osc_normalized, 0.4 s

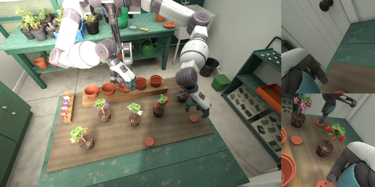R 604 161 163, -6 -7 -100, 60 80 -9, 28, tips 21 24 153, 22 90 154, 9 56 79. L 735 567 71, -1 1 -100, -45 -89 0, 45, tips 21 -13 153, 22 -103 154, 9 -54 92. Base. Camera 1141 252 733, -64 -2 -76, -1 100 -1

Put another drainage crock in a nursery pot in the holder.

[-0.353, -0.155, -0.068, -0.049, 0.040, -0.223, 0.78, 0.000, 0.000, 0.000, 0.000, 0.000, 0.000, 0.000, 0.000, 0.000, 0.000, 0.000, 0.000, 0.000, 0.000, 0.000, 0.24, 0.000, 0.000, 0.000, 0.000, 0.000, 0.000, 0.000, 0.000, 0.000, 0.000, 0.000, 0.000]
